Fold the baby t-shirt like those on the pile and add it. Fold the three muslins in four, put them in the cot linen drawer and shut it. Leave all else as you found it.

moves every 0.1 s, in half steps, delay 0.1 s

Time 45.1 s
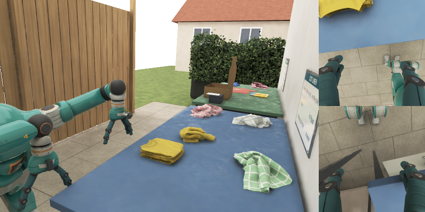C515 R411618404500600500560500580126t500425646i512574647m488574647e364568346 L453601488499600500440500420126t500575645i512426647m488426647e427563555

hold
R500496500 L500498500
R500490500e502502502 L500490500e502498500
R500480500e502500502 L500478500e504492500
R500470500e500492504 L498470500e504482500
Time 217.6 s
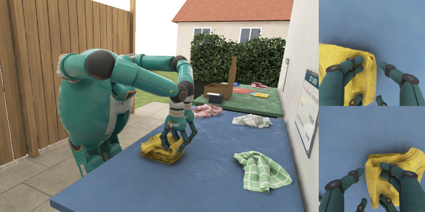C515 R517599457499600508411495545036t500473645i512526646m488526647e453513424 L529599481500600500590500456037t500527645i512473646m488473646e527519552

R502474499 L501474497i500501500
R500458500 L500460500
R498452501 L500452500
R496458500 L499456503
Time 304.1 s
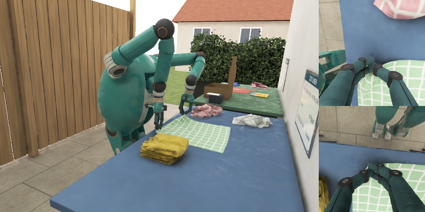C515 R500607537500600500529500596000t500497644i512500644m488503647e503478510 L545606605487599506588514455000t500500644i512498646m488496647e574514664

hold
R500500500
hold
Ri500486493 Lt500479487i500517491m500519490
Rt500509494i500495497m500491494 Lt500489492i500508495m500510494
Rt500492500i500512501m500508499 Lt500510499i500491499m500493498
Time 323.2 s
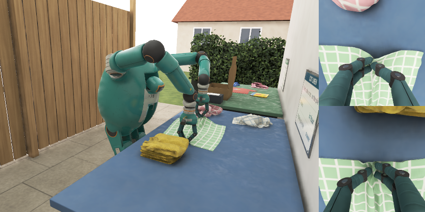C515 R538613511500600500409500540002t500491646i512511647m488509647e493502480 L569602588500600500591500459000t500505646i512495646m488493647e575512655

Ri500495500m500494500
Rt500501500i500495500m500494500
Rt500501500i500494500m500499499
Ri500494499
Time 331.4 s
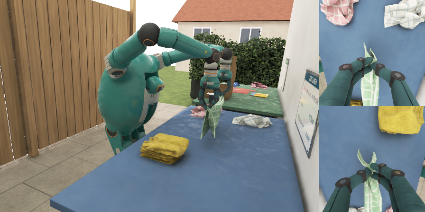C515 R561566499500600500411500545000t500491645i512504645m488503646e490487485 L599563574499600500589500455000t500505646i512495646m488493647e573499643

R528522481 L531516486
R513522491e514512506 L515518494
R502522499 L503520501
R493522504 L494522505
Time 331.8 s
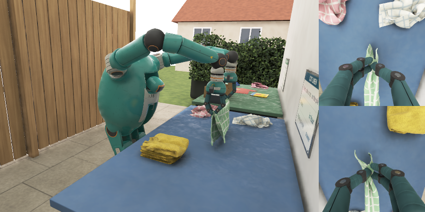C515 R565570496500600500411500545000t500491645i512504645m488503646e493491486 L603566572500600500589500455000t500505646i512495646m488493647e574501640

R488524506 L488524506
R486526507 L483528506
R481528507 L482530509
R476532510 L477532512500502500500
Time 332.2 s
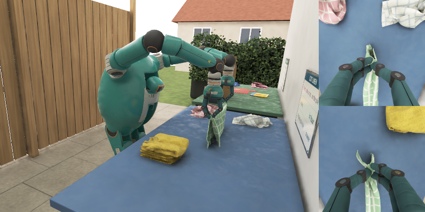C515 R562576498500600500411500545000t500491645i512504645m488503646e493492485 L601572573500600500589500455000t500505646i512495646m488493647e574503642

R473534514e492498493 L472534515
R470536516 L466538517e501504520
R466536517 L464542521
R463538519 L461540520
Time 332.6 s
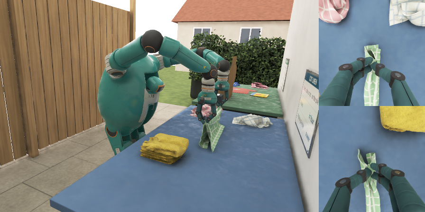C515 R556584501500600500411500545000t500491645i512504645m488503646e491492483 L594580577500600500589500454000t500505646i512495646m488493647e575505646

R461542520 L456546520
R461540520 L457544522
R458540519e495500496 L456544523
R456540520 L454542524
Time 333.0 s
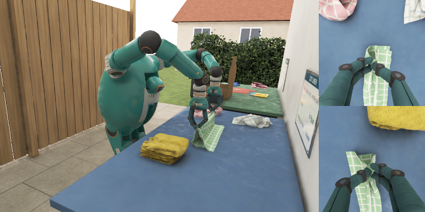C515 R547592505500600500411500545000t500491645i512504645m488503646e489493481 L585589582500600500589500455000t500505646i512495646m488493647e575507651

R459536521500502500500 L456542523
R461534520 L456540523
R463534519 L457538522
R464532518 L461536520e500508509
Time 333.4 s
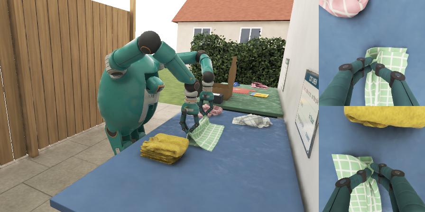C515 R537601510500600500411500546000t500491645i512504645m488503646e488494480 L573599587500600500589500455000t500505646i512495646m488493647e575511656

R468530516 L464534518e500508504
R473526514 L468530516e500510504
R475524513 L472528515
R479518511e498516492 L475524513
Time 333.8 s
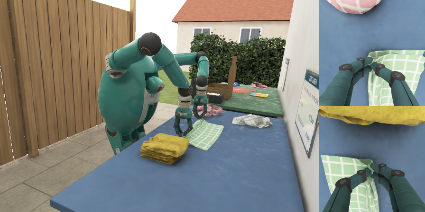C515 R531607514500600500411500546000t500491645i512504645m488503646e489495480 L566606591500600500589500455000t500505646i512495646m488493647e575513657

R482516509e496520488 L477522512
R487512505e499514494 L484516508
R490508503e498506496 L489510505
L495504503
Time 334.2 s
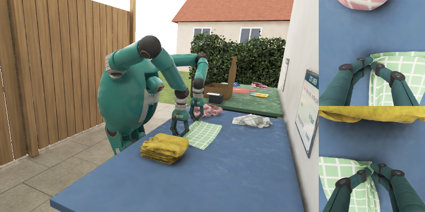C515 R527610515500600500411500546000t500491645i512504645m488503646e489498479 L563610593500600500589500455000t500505645i512495646m488493647e576515657

hold
hold
R496500502t500520489i500487493m500485492 L496500502t500479488i500514493m500516492
R493500504t500505495i500501498m500500497 L493500504t500496495i500500498m500502497
R491500505t500488500i500516501m500517500 L491500505t500515499i500485500m500486499
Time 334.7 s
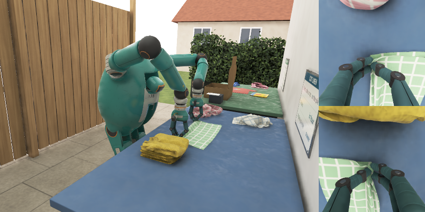C515 R527610516500600501411500546000t500491645i512504645m488503646e488498478 L562610593500600500589500455000t500505646i512495646m488493647e575515657

R491500505t500482501i500521502m500519501 L491500505t500521500i500480501m500481500
R491500505t500481502i500521502m500522502 L491500505t500523501i500479501m500481501
R491500505t500490501i500511501m500512501 L491500505t500513501i500489501m500489501
R491500505i500504500 L491500505t500504500
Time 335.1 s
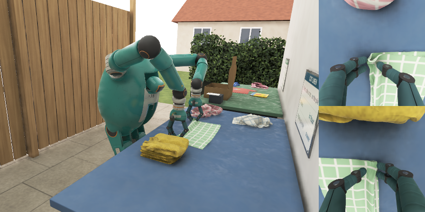C515 R525610517500600501411500546028t500476645i512522647m488520647e488498478 L560610594500600500589500455028t500523645i512478646m488478646e575516658

R491500505 L491500505m500499500
R491500505 L491500505
R491500505 L491502505
R491500505 L491502505
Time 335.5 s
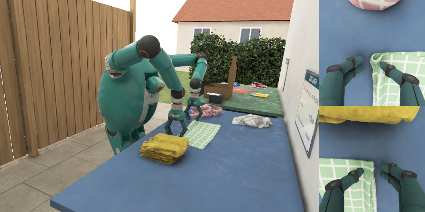C515 R523610518500600501411500546036t500473646i512526647m488526647e487498478 L558610595500600500589500455036t500527645i512474647m488474646e575516658

R491500505 L493498504
R495490503 L495490503
R498480501 L498480501
R500468500 L500468500
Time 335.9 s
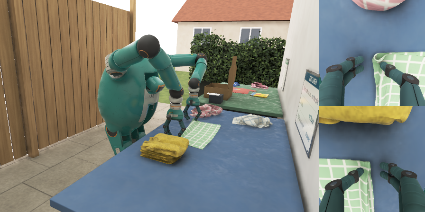C515 R521609518500600501411500546036t500473646i512526647m488526647e487497478 L556609596500600500589500455036t500527645i512474647m488474646e575515659

R500460500 L500458500
R500454500e485470506 L500454500
R501456502 L500456500e493468508
R499464503 L500464500
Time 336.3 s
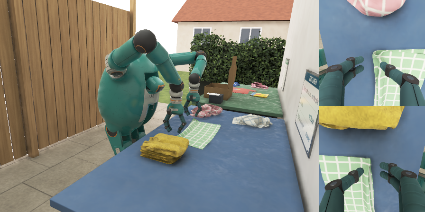C515 R521601518500600500411500546036t500473646i512526647m488526647e483491478 L556601596500600500589500455036t500527645i512474647m488474646e574510661

R500474500 L499476498
R499488498 L500488500
hold
L500500500
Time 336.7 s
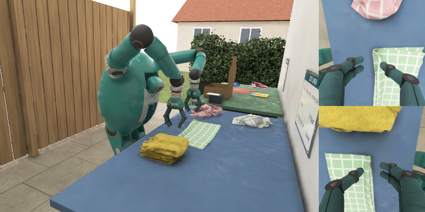C515 R521595518500600501411500546036t500473646i512526647m488526647e480488478 L556595596500600500589500455036t500527645i512474647m488474646e573506662

hold
R500498500t500496500i500504500m500504500
R498492492499506498500i500505500
R495482482497516495500
R493470472498524492500
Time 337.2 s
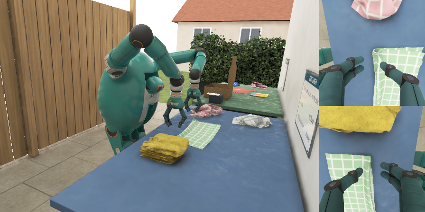C515 R521594518501600500412500547041t500470646i512529647m488529647e479488477 L556595596500600500589500455036t500527645i512474647m488474646e573506662

R489462465499530489500
R486462460498534487500e434490477
R486464460496534488500e433500474
R484472461496534488500e436506477
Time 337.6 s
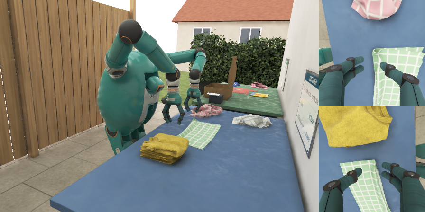C515 R519586509509600497427509567044t500469646i512531647m488530647e464485472 L556595596500600500589500455036t500527645i512474647m488474646e573507662

R483478457498534487500e437504483
R478488457501534488500e434510482
R475494456503532485500e424526478
R474496453505530484500e409536477
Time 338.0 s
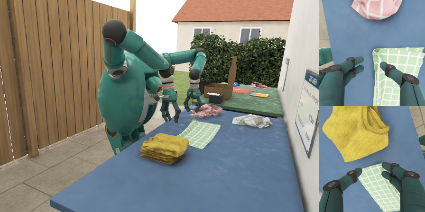C515 R515581500518598493448515584045t500469646i512531647m488530647e448487467 L556595596500600500589500455036t500527645i512474647m488474646e573506662

R469502448507530483500e404538484
R468498447507532483500
R465498446507530483500
R464500444507530483500
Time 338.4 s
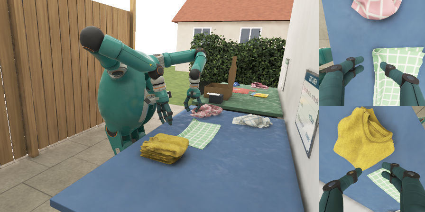C515 R508581489529596493471516594045t500469646i512531647m488530647e427495466 L556595596500600500589500455036t500527645i512474647m488474646e573506662

R462500443507532483500
R462500443507530483500
R462500443507530483500
R460500444507532483500
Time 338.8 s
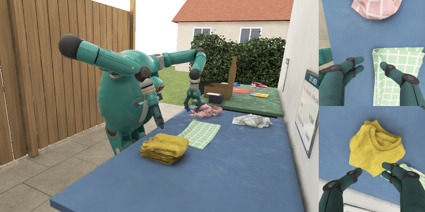C515 R501581476539591490496513599045t500469646i512531647m488530647e406503470 L556595596500600500589500455036t500527645i512474647m488474646e573506662

R461500446507532483500
R460500449507530483500
R461500450507530483500
R464500456507530483500
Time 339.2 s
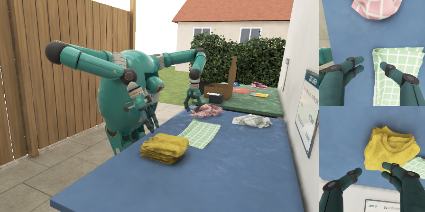C515 R492581465548586485521506598045t500469646i512531647m488530647e391509479 L556595596500600500589500455036t500527645i512474647m488474646e573506662

R466500459507532483500
R466502464507532483500e462504535
R468500469507530483500e469494532
R472500476507530483500e474492529
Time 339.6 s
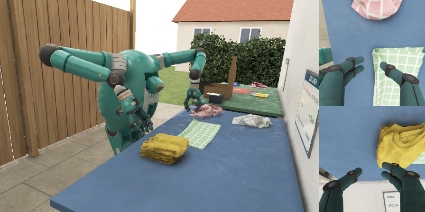C515 R485581456554581477544497590045t500469646i512531647m488530647e383510486 L556595596500600500589500455036t500527645i512474647m488474646e573507662

R473500482508530480500e477492530
R468506490512526480500e474490533
R461506495516524478500e471486540
R449512501518522477500e474476545
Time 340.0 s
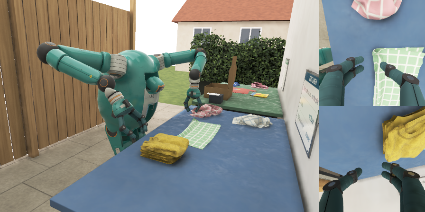C515 R478581452560575471560482578045t500469646i512531647m488530647e377508494 L556595596500600500589500455036t500527645i512474647m488474646e573506662

R441518508516520478500e477468548
R445518510513518482500e484468540
R455516512512514485500e498460523
R458516510511512486500
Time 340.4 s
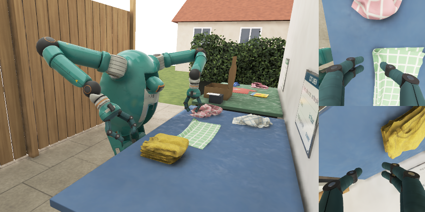C515 R466584454567568470567464565045t500469646i512531647m488530647e374500502 L556595596500600500589500455036t500527645i512474647m488474646e573506662

R449522510511514486500e545422483
R435528518513518482500e552434473
R425532525515520477500e549458464
R422534527517520476500e547486451
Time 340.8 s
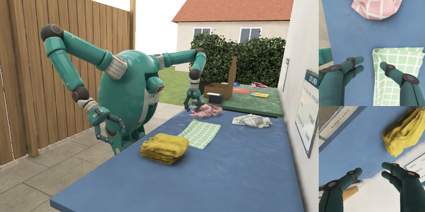C515 R454589458571562468568449552045t500469646i512531647m488530647e385487497 L556595596500600500589500455036t500527645i512474647m488474646e573506662

R426540527517520476500e547510438
R434540525517522476500e548534428
R444538522518522477500e550552423
R454538519518520477500e550568423
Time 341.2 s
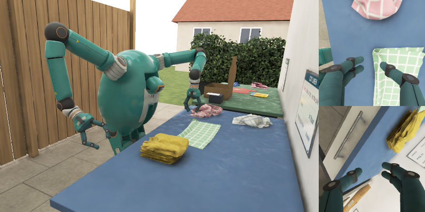C515 R440596463576555464565433536045t500469646i512531647m488530647e392490486 L556595596500600500589500455036t500527645i512474647m488474646e573507662

R463542519520518478500e548584428
R468548521523518479500
R473552523524518481500
R478556523524516481500e519600472 Le501500502
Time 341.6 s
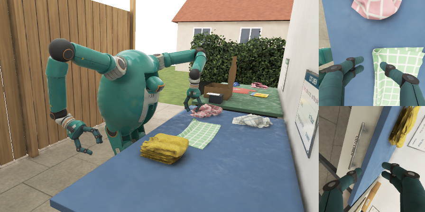C515 R429607468579548461556418512045t500469646i512531647m488530647e405513468 L556595596500600500589500455036t500527645i512474647m488474646e573506662

R481562523526516480500e502596486
R484566526526518480500e491596500
R490560523522516482500e488580506
R493546517516512487500e481554512
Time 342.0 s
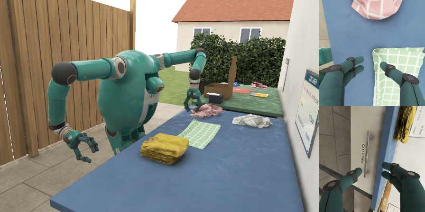C515 R426619473580544460544411491045t500469646i512531647m488530647e405529467 L556595596500600501589500455036t500527645i512474647m488474646e573507662

R495532512511506495500
R500512504505502497500
hold
hold
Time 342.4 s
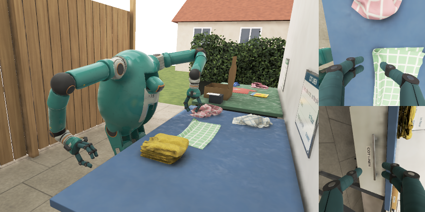C515 R425626475581542459537409481045t500469646i512531647m488530647e402538468 L556595596500600500589500455036t500527645i512474647m488474646e573506662

R507504496
R515508490499500498500
R523512484498500496500
R528516481498500496500
